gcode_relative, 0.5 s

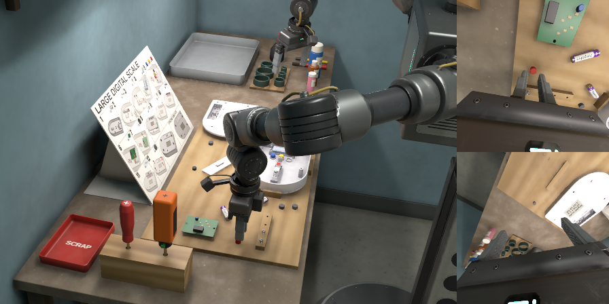R 450 -291 199, 11 -9 -99, 64 77 0, 110. L 466 369 49, 0 0 -100, -1 -100 0, 22. Base. Camera 311 1420 936, 16 -83 -53, -98 -21 5

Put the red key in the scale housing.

T2 G91 G1 X4.2 Y0.6 Z-15.9
